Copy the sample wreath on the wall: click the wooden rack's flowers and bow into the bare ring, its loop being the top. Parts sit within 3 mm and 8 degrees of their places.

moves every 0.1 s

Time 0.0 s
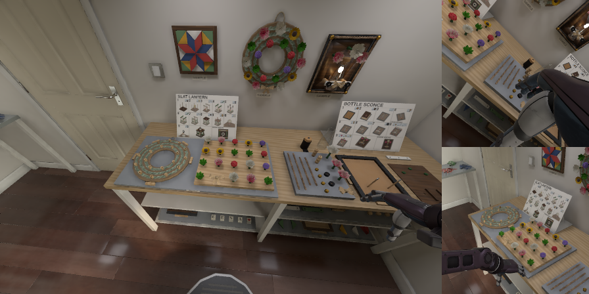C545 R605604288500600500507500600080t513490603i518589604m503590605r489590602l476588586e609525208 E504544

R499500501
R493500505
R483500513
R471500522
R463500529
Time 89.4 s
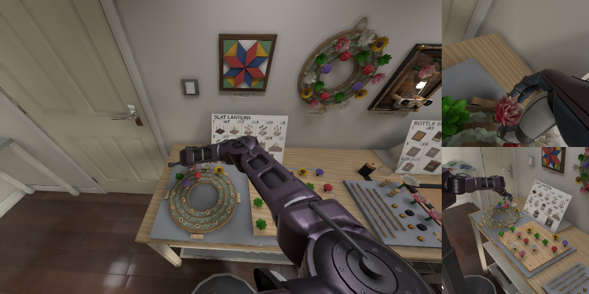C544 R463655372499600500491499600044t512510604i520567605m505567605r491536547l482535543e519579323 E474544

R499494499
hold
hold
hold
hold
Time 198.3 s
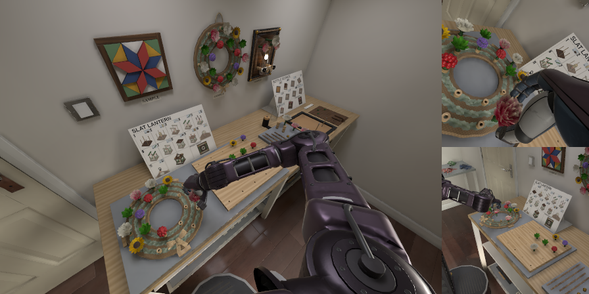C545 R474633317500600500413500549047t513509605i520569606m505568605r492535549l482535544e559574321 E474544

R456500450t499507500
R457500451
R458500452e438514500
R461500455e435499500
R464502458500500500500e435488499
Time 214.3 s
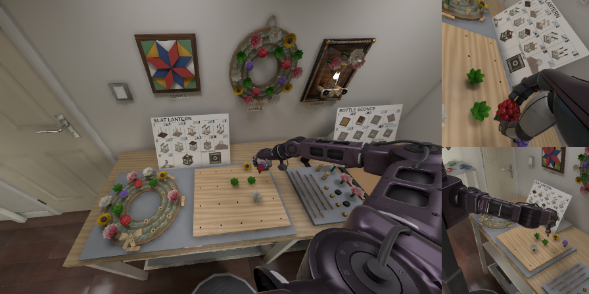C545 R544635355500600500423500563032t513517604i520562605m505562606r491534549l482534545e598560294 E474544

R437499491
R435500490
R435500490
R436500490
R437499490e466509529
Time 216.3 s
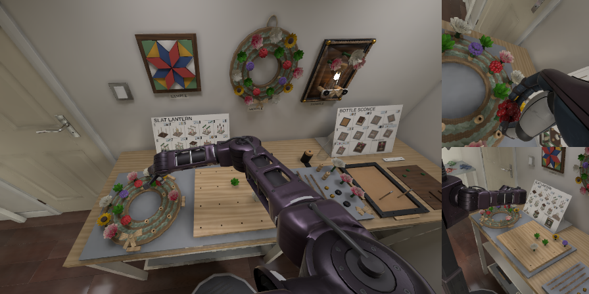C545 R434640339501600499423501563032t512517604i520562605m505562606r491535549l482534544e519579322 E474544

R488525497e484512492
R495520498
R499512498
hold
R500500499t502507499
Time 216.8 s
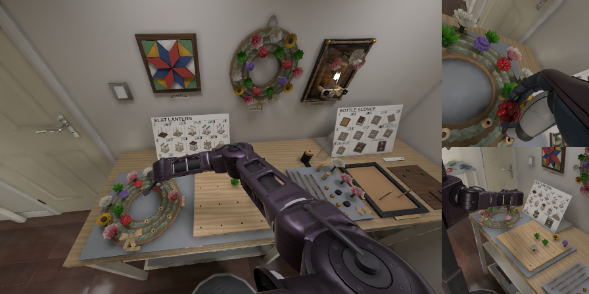C545 R432647338500600500423500563032t512517604i520562605m505562606r491535549l482534544e514583319 E474544

hold
hold
hold
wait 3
R501508499t500506499
R501515499
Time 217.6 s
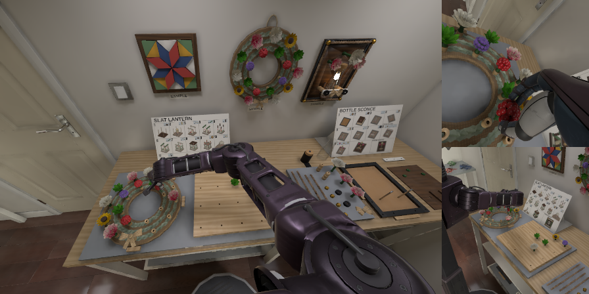C545 R432648339500600500423500563032t514517604i520562605m505562606r491535549l482534544e515583319 E474544

R501518499
R500514499
R500510499
R500508498
R500505498
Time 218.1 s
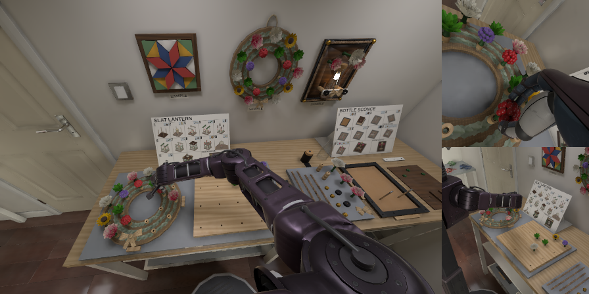C545 R432655339500600500423500563032t514517604i520562605m505562606r491535549l482534544e514587317 E474544

hold
hold
Rt499506499
hold
R499500499t500516496i499492498m500493497r500500501
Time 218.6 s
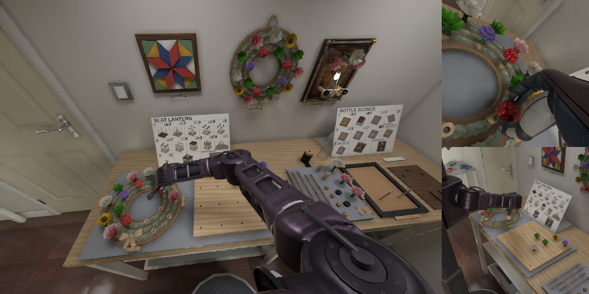C545 R432655339500600500423500563032t513517604i520562605m505562606r491535549l482534544e514588317 E474544

R499502498t502530490i498485496m500486495
R499504498t505540482i498479493m499480492r500500499
R499505498l500501499
R499506499t505539482i497478493m499479492r500501498
R499508499
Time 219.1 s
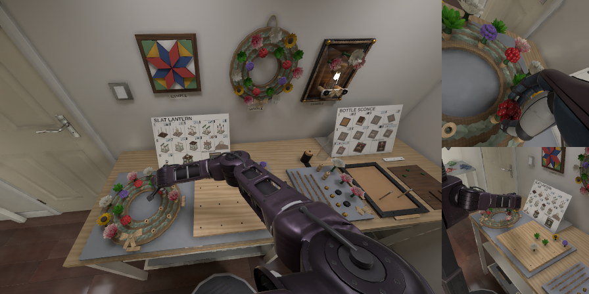C545 R432657338500600500423500563029t512519604i520560605m504561605r492535548l482535544e513588316 E474544

R500510499l500500499
R500513500
R500513500
hold
R500512500
hold
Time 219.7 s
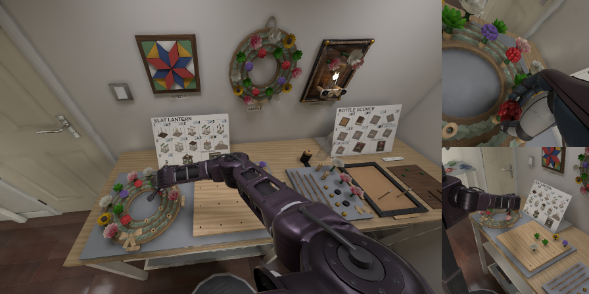C544 R431657339499600501423499563029t511518604i519560605m503560605r492536547l481535543e511589317 E474544

hold
R500503500
R500495500
R500494500
hold
R500496498
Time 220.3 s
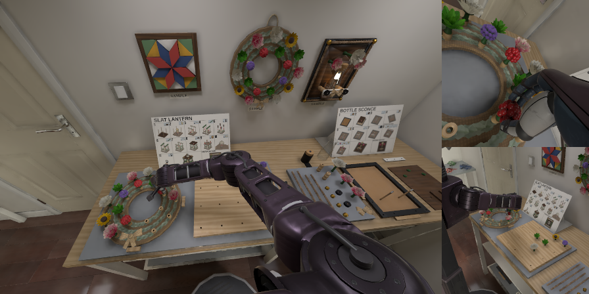C545 R432656338500600500423500563029t512518604i519560605m503560605r492536547l481535543e514588316 E474544

hold
hold
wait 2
Rt505539483i498480494m501481492
R500500499t502520495i499490498m501491497
R500502499t500499500i500501500m500500501e498498500
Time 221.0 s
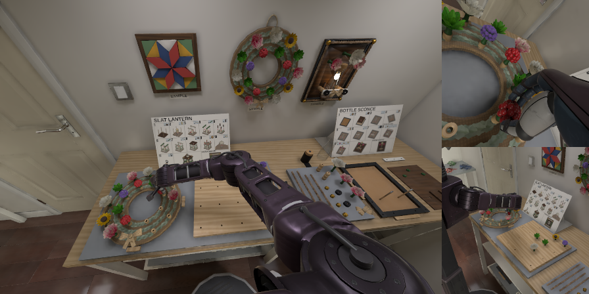C545 R432656338500600500423500563029t512518604i520560605m503560605r492536547l481535543e514588316 E474544

Rt500498500i500502500m500502500
R499499499t500497500i500504500m499504500
R499495498t500491499i500510500m500510499r500500501l500499502
R500490499t501491500i500508500m501508500r500497503l500499503
R501481499t501495500i500503500m502503500r500498505l501499505
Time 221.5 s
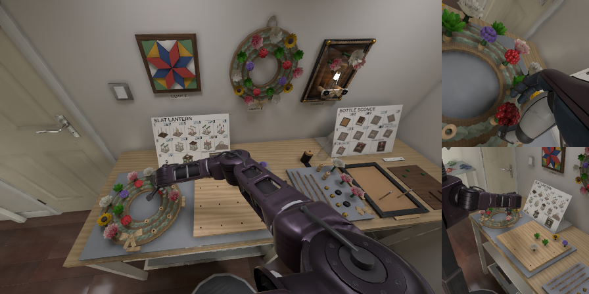C545 R432655338500600500423500563048t512509604i520569605m503569605r492535549l481534544e513587317 E474544

R504474500t501500500r500499503l501499504
R512472503500501500500t500502500m501499500r500500502l500500502
R524475507500503500500t500502500r500500502l500500501
R537483511500504500500l500500501e536487512
R547492514500505500500r500500502
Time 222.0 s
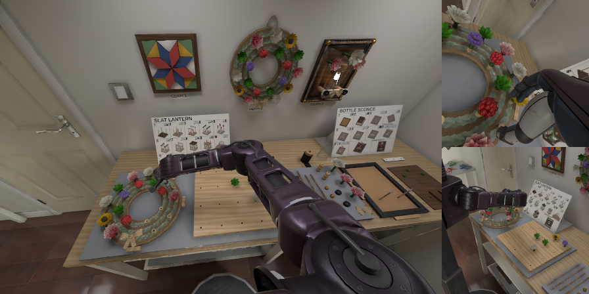C545 R440644341500600500425500566047t512509604i520569605m505569605r492534553l482533548e523581322 E474544

R553498516500505500500r500500502l500500501
R555500517499505500500
R556500517499505499500
R556500518500505499500l501499501e547491498
R556500517500505499500e545489496
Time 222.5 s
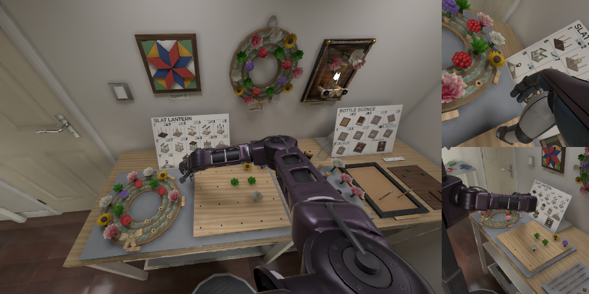C545 R466644349500600500430500572047t512509604i520569605m505569605r492534555l482533550e546579323 E474544

R556499518500506500500e544489493
R556499517500506500500e544490490
R556500517500506500500e541491488
R556500517500505500500e538490487
R557500518500505500500
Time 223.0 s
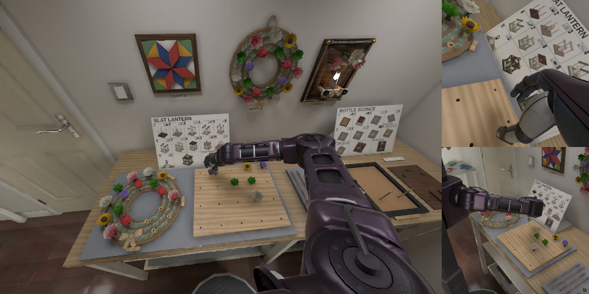C545 R490644357500600500437500577047t512509604i520569605m505569605r492534555l482532550e566574318 E474544

R556499518500506500500
R556499518500506499500
R557499518500506499500
R556499518500505500500
R556499518500505500500
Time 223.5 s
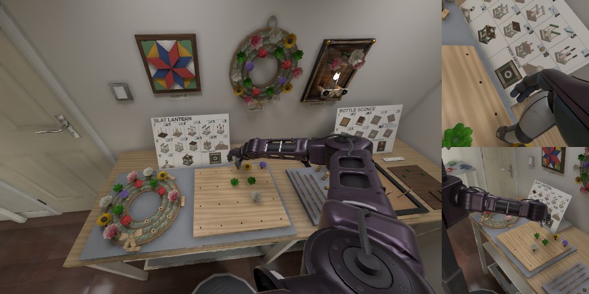C545 R520644367500600500445500583047t512509604i520569605m505569605r492534555l482532550e580569311 E474544

R556499518500506500500
R556500518500506499500
R554500517500506500500e511492492
R551500516500505500500
R545500514501504500500
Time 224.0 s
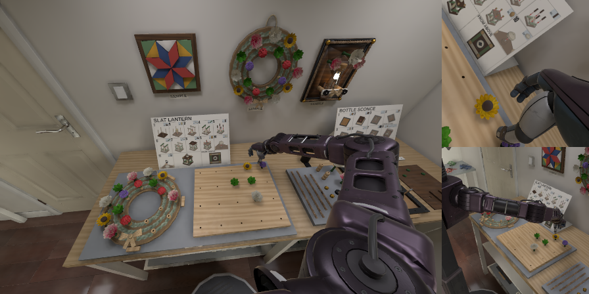C545 R546643376499600500453500588047t512509604i520569605m505569605r492534555l482532550e587565306 E474544

R537507512501504499500
R529513509
R517517505500502499500
R508515502
R501510500
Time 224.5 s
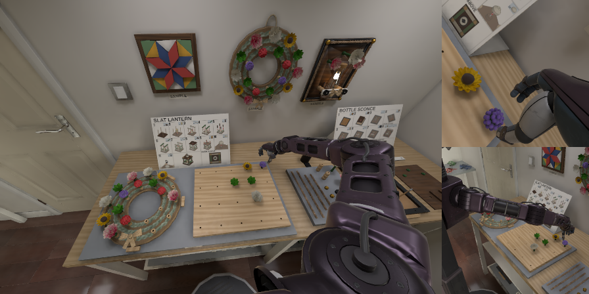C545 R559648380500600500456500590047t512509604i520569605m505569605r492534555l482532550e586569306 E474544

hold
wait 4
R498499499
hold
hold
R498499498
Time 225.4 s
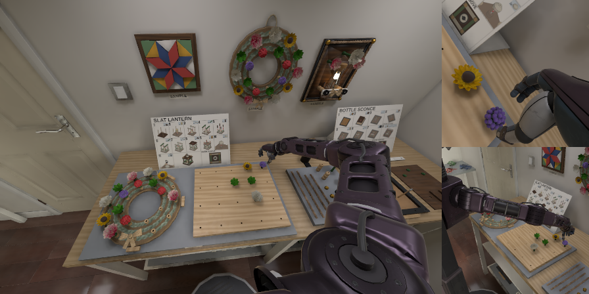C545 R559650380500600500456500590047t512509604i520569605m505569605r492534555l482532550e585570306 E474544

hold
hold
R499512499
R499524499t500505500i500495500m501495500
R499528499
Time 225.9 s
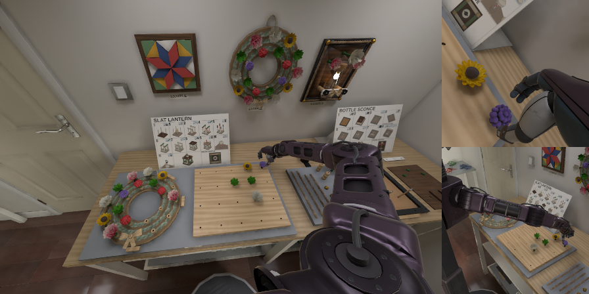C545 R559656380500600500456500590042t513512604i520566605m505566605r492534555l482532550e583572307 E474544

R499521499t500505500i500496500m500495500
R500510499t500504500l500500499
R499503498t500502500l500501500
Rt500503500i500497500m500498500l500500499
Rt500506499i500496499m500496499r500500498l500500498
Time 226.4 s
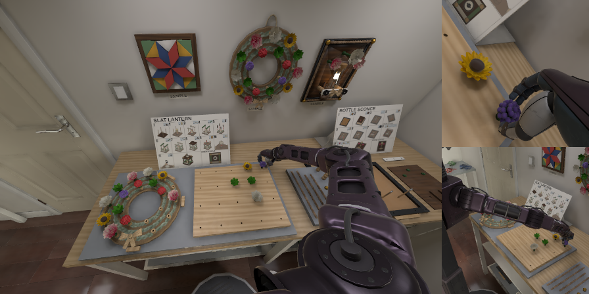C545 R559660380500600500456500590035t513516604i520563605m505563605r492534555l482533550e581577308 E474544

R499499499i500496499
Rt500506499i500496499m500496499r500500497l501500498
Ri500497500m500496499l501500498
Rr500500498
Rt501506499r500500498l500500498
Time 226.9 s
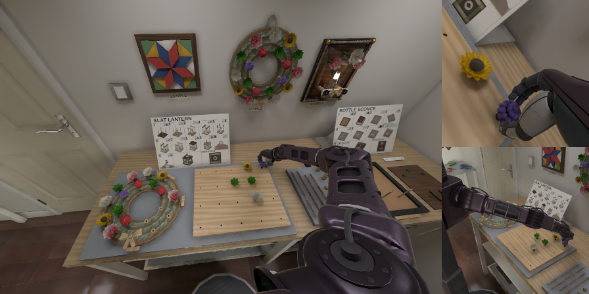C545 R559660380500600500456500590032t513517604i520561605m505562605r492533552l483533546e581577308 E474544

hold
hold
R499487499
R499474499t500506499r500501499l500501499
R499461499e514472496
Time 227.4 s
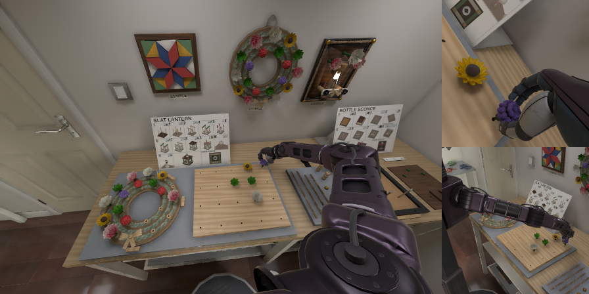C545 R559655380500600500456500590032t513517604i520561605m505562605r492534550l482533545e583574307 E474544

R498457497e515471494
R492456495
R485460491r499501499
R474469487
R464479482
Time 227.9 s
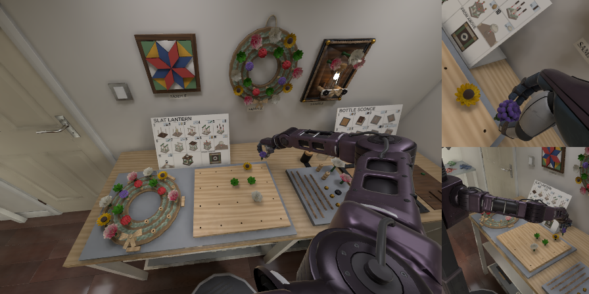C545 R554638378501600500456500590032t513517604i520561605m505562605r491535549l482534544e589563304 E474544

R454490478
R448496475
R444499474
R443500473
R442500472499500501500e483505515
